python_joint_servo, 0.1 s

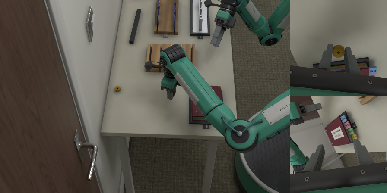R joints 15 8 -13 135 -132 102 68, 460 -64 167, 33 69 -65, -25 -60 -76, 60. L joints 60 25 -61 89 -119 103 34, 630 124 71, 2 0 -100, -34 -94 -1, 24. Torso joints 602. Base. Camera 606 1165 1345, 8 -62 -78, -100 -6 -5
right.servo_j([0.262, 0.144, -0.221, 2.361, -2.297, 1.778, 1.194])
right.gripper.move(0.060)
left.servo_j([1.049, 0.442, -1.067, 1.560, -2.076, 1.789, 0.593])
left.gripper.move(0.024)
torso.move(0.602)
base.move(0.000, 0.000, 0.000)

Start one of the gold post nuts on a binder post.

right.servo_j([0.263, 0.144, -0.221, 2.361, -2.298, 1.778, 1.195])
left.servo_j([1.072, 0.578, -1.121, 1.733, -1.963, 1.776, 0.840])
left.gripper.move(0.014)
